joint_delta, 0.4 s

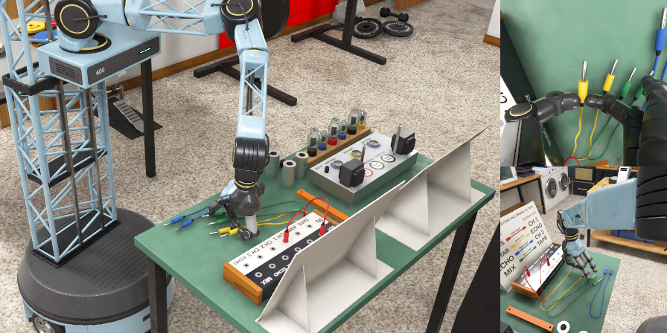R joints -26 83 -62 88 -103 -68 -32, 747 -126 43, -11 4 -99, -91 40 12, 5, tips 0 -17 156, 30 100 174, 0 11 159, -30 98 175. Torso joints 646. Base. Camera 1485 -1294 1184, -43 71 -55, 83 55 5

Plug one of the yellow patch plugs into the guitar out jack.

R522413518570595512476495t500515492i500494502m500475483r500497500
